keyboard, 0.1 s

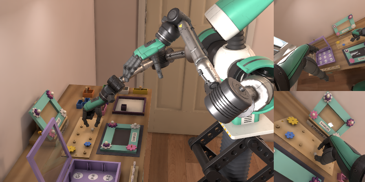R -185 776 1349, -3 100 -1, -100 -3 -5, 12, tips 15 28 125, 16 66 125, 6 44 74, -10 40 66, -21 39 59. L 34 429 1083, 0 100 0, 99 0 15, 96, tips 15 12 123, 21 -106 124, 4 -106 125, -13 -107 122, -28 -104 102. Camera 1617, 1 41 91, 100 -2 0

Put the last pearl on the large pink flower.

R> f5 x1
